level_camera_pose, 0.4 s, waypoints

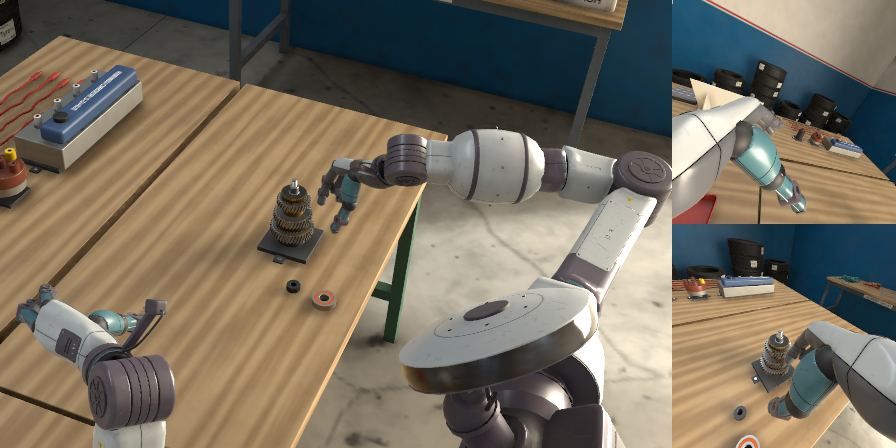R 71 1122 1444, -36 93 -11, -32 -2 95, 46, tips 22 12 153, 21 103 154, 9 54 91. L -285 899 892, 3 53 85, 98 15 -13, 119, tips 21 13 152, 30 -130 154, 6 -130 154. Camera 1293, 5 62 78, 100 -7 0
R518781611464593489468498595046t500500500i500500500m500500500 L429725473503553585598515487119t500500500i500500500m500500500

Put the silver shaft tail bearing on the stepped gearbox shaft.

R523794592468593481448499585046m500500501
